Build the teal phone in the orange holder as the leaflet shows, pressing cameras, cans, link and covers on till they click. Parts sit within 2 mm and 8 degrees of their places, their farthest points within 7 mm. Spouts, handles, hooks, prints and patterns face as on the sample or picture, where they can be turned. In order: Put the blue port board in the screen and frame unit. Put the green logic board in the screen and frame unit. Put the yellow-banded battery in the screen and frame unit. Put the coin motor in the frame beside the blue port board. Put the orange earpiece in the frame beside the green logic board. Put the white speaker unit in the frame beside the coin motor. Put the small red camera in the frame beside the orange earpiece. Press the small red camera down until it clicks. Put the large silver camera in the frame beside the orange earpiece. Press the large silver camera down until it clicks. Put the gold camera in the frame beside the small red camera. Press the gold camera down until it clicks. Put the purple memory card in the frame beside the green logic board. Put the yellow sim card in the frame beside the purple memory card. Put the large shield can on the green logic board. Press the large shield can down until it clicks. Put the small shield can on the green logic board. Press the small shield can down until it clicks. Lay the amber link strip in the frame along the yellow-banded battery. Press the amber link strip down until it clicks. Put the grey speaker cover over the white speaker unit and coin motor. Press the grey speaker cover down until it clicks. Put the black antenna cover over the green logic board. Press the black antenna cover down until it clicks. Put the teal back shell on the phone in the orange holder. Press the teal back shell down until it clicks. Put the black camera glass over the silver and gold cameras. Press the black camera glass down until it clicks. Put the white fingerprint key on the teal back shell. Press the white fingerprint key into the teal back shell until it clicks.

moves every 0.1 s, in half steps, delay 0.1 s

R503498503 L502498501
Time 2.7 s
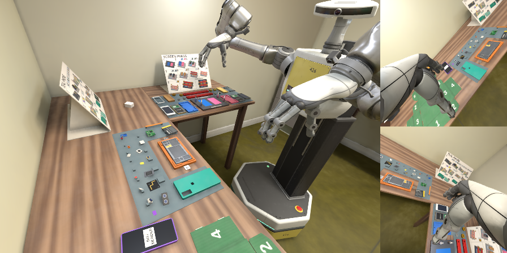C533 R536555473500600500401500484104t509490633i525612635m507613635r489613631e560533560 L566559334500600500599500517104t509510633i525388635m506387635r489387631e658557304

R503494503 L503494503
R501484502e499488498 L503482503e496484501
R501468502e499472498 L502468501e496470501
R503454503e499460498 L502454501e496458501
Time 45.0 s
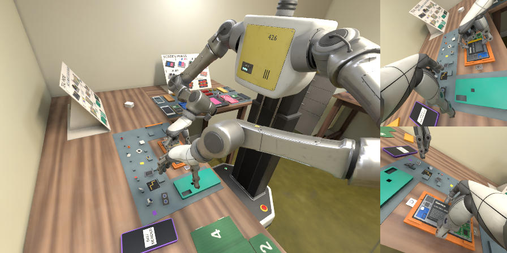C533 R499630394507599486411499454031t514519624i516582625m507548568r489546560e492594498 L504614344500600500587500450104t509510633i525388635m506387635r489387631e603544293

R501506502t500510498
Rt500510498
Rt500509499i502490498
Rt499509499
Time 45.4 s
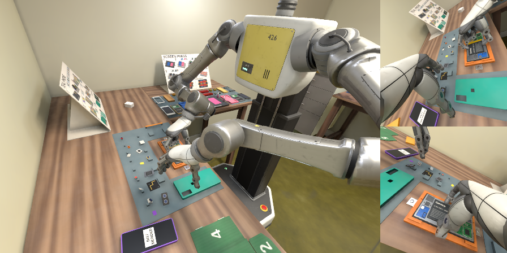C533 R499631394509598482412499453031t514519624i516583625m507548568r489546560e493594500 L504614344500600500587500451104t509510633i525388635m506387635r489387631e603544294

Rt500509499
Rt500505499i501495499
Rt500500499i499500500
Rt500499501i500501501
hold
Rt500499502i500502502
Rt500498502i500502502
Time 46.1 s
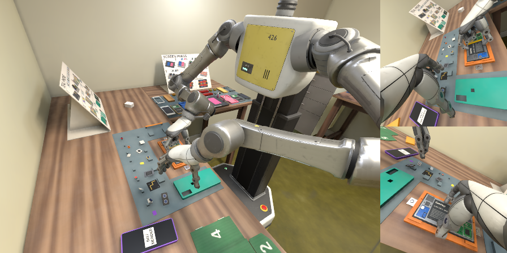C533 R499631394509598482412499453031t514518625i517583626m507548568r489546560e493594500 L504614344500600500587500450104t509510633i525388635m506387635r489387631e603544294

Ri499502502
hold
R501498502t499497502
R501494502
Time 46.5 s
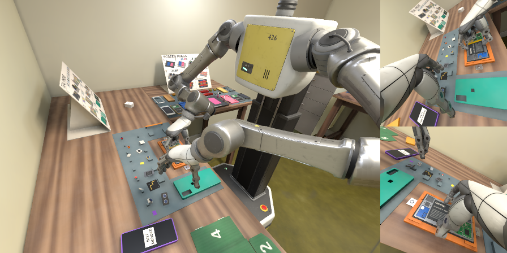C533 R499631394509598482412499453032t514518626i516585628m507548568r489546560e492594500 L504614344500600500587500451104t509510633i525388635m506387635r489387631e603544294

R501488502t499497501
R501482502t499497500
R501482502t500499499m500499504r500498504
Ri500501499m500500506r500499506
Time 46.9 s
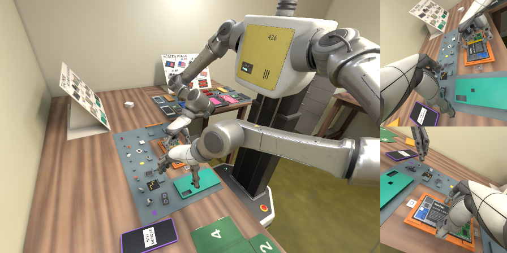C533 R498628394509598482412499453036t513515627i516586629m507548568r489546560e492593500 L504614344500600500587500450104t509510633i525388635m506387635r489387631e603544293

Rm500500507r500499507
Rm500500507r500499506
Ri500501500m500499506r500499505
Rr500499503 Lm500501500
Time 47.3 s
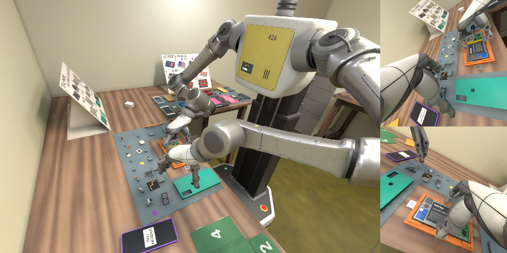C533 R498628394509598482412499453036t513515627i516586628m507548576r489545568e492593500 L504614344500600500587500450104t509510633i525388635m506387635r489387631e603544293

Rm500500502 Li497500500m499516499r500509501
Li494500500m498543486r499540495
Rr500500501 Li493500500m500558462r500566467
Li494500500m501546449r500556446
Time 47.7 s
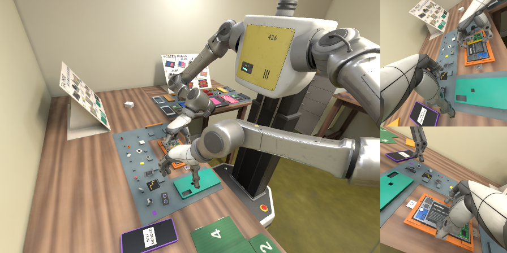C533 R498628394509598482412499453036t513514627i516587628m507547580r489544571e492593500 L504614344500600500587500451091t509510633i521388635m505419628r488414630e603544294

Lm502522461r502528451
hold
Lm500501495r501500490
Lm500500498r500499495
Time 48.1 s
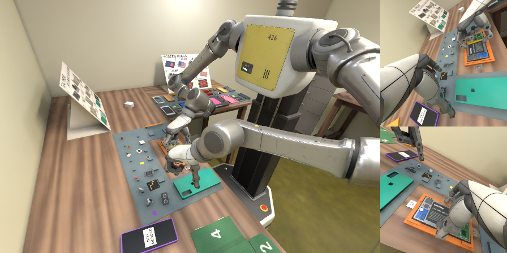C533 R498628394509598482412499453036t513515627i516587628m507547580r489544571e492593500 L504614344500600500587500451073t509510633i516388634m506453582r489457576e603544294

hold
R501494504500496500500 L495500504500498500500t501496501i500507502
R496484507501486502500e474474509 L480504510502490499500t501492501i500511502
R483476515501474504500 L459512516504482499500t502490501i500513501
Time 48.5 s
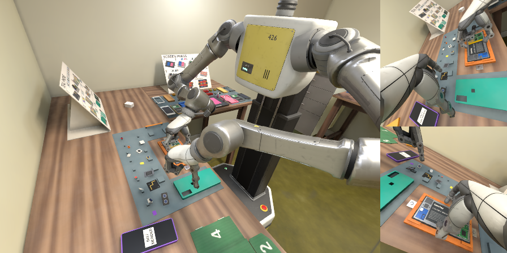C533 R498627394509598482413499451036t513515627i516587628m507547580r489544571e492593500 L503614345500600500588500452070t509508634i516392635m506453580r489456572e602544294

R465480531504466505500 L434520523506472500500t502490500i500511500
R446486544504462507500 L414526528506464500500t502491500i500509497
R438494553504460507500 L405528531508460500500t502491497i500509494
R435496558504460505500 L401528532508460500500t502490494i500509491
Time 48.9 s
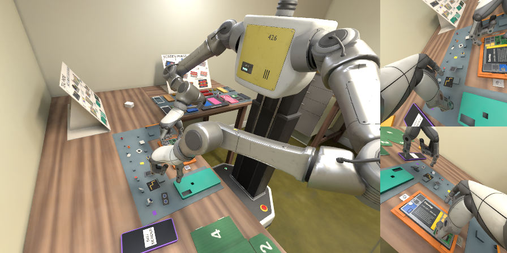C533 R490624401508599487428497431036t513515627i516587628m507547580r489544571e483582509 L489619349500600506596501471049t511495634i516407634m506453580r489456572e593555299

R435498558504460505500e464404572 L401530534507460502500t502490490i500509490
R435498558504460505500 L405528533507460502500t503490491i501509494
R435498556504460505500 L422522526505466503500t502490494i501510497
R435498556504460507500 L443516518504472501500t502491497i501510499
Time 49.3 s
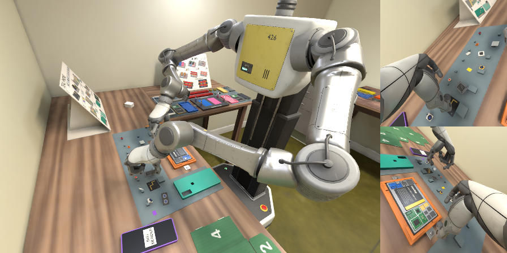C533 R476624413507599492451497413036t513515627i516587628m507547580r489544571e475563524 L468625356499599512600501499029t514482624i517420624m506453580r489456572e577569312

R435498556504460507500 L469518509502480501500i501511500
R437498555506460507500 L490520503501488502500t501496500i501510500
R438496553505462505500 L502512499501494502500t501497500i501505500
R445496547504464505500 Lt501495500i501504500
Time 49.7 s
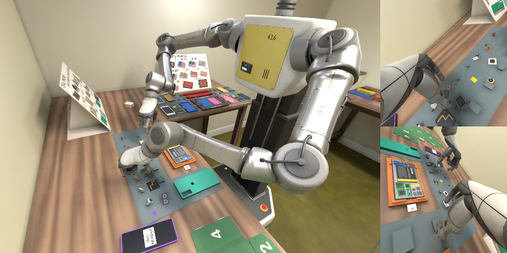C533 R462624424503600497478498402036t513515627i516587628m507547580r489544571e471544532 L462629358497599513599501511016t516474622i518432624m506453580r489456572e571575319

R456496537504466505500 L502498499t501493500
R472498525504474505500e473424464 Lt501496500i500502500
R487496512503486503500e484458473 Lt501496500
Re491484484 Lt500499500
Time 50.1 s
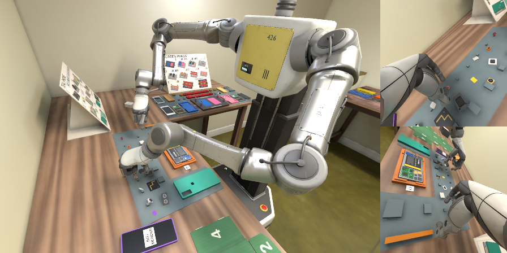C533 R454624431500600499498499400036t513515627i516587628m507547580r489544571e467526529 L462629358497599514599502512009t517468622i519434624m506453580r489456572e572576320

Lt500497499i500504498m500500499r500500499
Lt500499500i500501500m500500501
Li500501500m500500501
Lt500496499i500504499m500500499r500500499
